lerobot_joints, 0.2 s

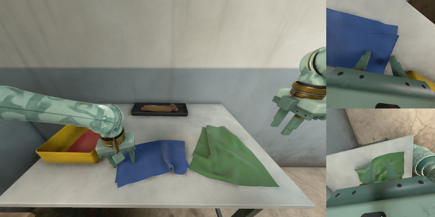R joints 117 67 -80 97 153 -142 -3, 507 -401 994, 0 -1 -100, -100 0 0, 29. L joints 132 36 -123 117 124 -76 110, 473 150 853, 1 -4 -100, -27 96 -4, 56. Torso joints 188. Base. Head 0 32. Camera 225 0 1243, 85 0 -52, 0 -100 0
{"right_j1.pos": 117.1, "right_j2.pos": 66.7, "right_j3.pos": -79.6, "right_j4.pos": 96.8, "right_j5.pos": 152.7, "right_j6.pos": -142.5, "right_j7.pos": -2.5, "right_grip.pos": 27, "left_j1.pos": 132.4, "left_j2.pos": 35.5, "left_j3.pos": -122.8, "left_j4.pos": 117.1, "left_j5.pos": 124.1, "left_j6.pos": -75.5, "left_j7.pos": 109.5, "left_grip.pos": 51, "t1.pos": 188.3, "forward.pos": 0.0, "left.pos": 0.0, "turn_left.pos": 0.0, "pan.pos": 0.0, "tilt.pos": 31.6}

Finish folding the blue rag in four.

{"right_j1.pos": 117.0, "right_j2.pos": 66.7, "right_j3.pos": -79.6, "right_j4.pos": 96.6, "right_j5.pos": 152.7, "right_j6.pos": -142.5, "right_j7.pos": -2.6, "right_grip.pos": 27, "left_j1.pos": 131.9, "left_j2.pos": 35.2, "left_j3.pos": -122.5, "left_j4.pos": 116.8, "left_j5.pos": 123.7, "left_j6.pos": -74.9, "left_j7.pos": 109.5, "left_grip.pos": 48, "t1.pos": 188.0, "forward.pos": 0.0, "left.pos": 0.0, "turn_left.pos": 0.0, "pan.pos": -0.1, "tilt.pos": 31.6}
